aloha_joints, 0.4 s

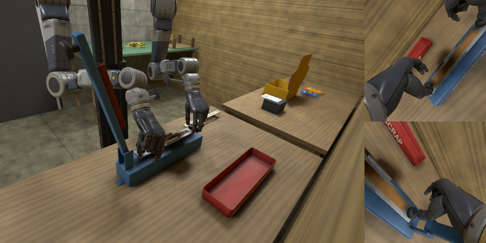R joints -2 23 -36 83 -11 -69 9, 533 -35 910, 13 -28 -95, 91 42 0, 30, tips 13 15 124, 15 78 125, 6 44 74, -10 40 66, -22 39 59. L joints -17 -3 17 110 4 -69 -5, 440 189 913, 0 1 -100, -100 9 0, 45, tips 16 -18 124, 24 -79 126, 6 -78 125, -10 -40 66, -21 -39 59. Torso joints 694. Base. Camera 999 -229 1325, -72 48 -50, 50 86 10
[-0.300, -0.060, 0.300, 1.916, 0.065, -1.211, -0.083, 0.47, 0.016, -0.018, 0.124, 0.024, -0.079, 0.126, 0.006, -0.078, 0.125, -0.010, -0.040, 0.066, -0.021, -0.039, 0.059, -0.032, 0.396, -0.620, 1.457, -0.190, -1.201, 0.159, 0.32, 0.013, 0.015, 0.124, 0.015, 0.078, 0.125, 0.006, 0.044, 0.074, -0.010, 0.040, 0.066, -0.022, 0.039, 0.059, 0.694, 0.000, 0.000, 0.000]

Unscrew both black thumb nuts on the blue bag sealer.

[-0.280, -0.081, 0.321, 1.906, 0.099, -1.185, -0.125, 0.51, 0.013, -0.015, 0.125, 0.024, -0.079, 0.125, 0.006, -0.079, 0.125, -0.010, -0.040, 0.066, -0.021, -0.039, 0.060, -0.022, 0.295, -0.633, 1.580, -0.246, -1.238, 0.159, 0.31, 0.016, 0.016, 0.124, 0.015, 0.079, 0.126, 0.006, 0.044, 0.074, -0.010, 0.040, 0.066, -0.021, 0.039, 0.059, 0.694, 0.000, 0.000, 0.000]
